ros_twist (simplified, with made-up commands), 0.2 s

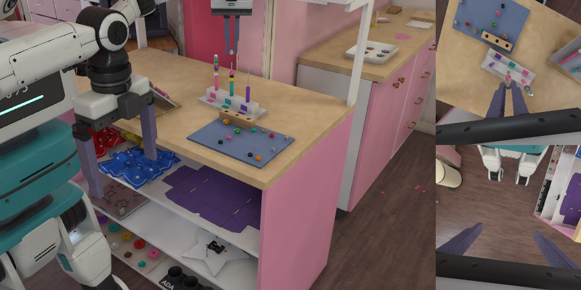R 371 37 235, 0 0 -100, 0 100 0, 128. L 149 766 216, 0 0 -100, -88 -47 0, 15. Base. Camera 853 -380 665, -47 71 -52, 84 55 -1

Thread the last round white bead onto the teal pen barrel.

right_twist: {linear: {x: 0.000, y: 0.000, z: 0.000}, angular: {x: 0.00, y: 0.00, z: 0.00}}
right_gripper: {position: 0.128}
left_twist: {linear: {x: 0.000, y: 0.002, z: -0.029}, angular: {x: 0.00, y: 0.00, z: 0.00}}
left_gripper: {position: 0.011}
cmd_vel: {linear: {x: 0.000, y: 0.000}, angular: {z: 0.00}}
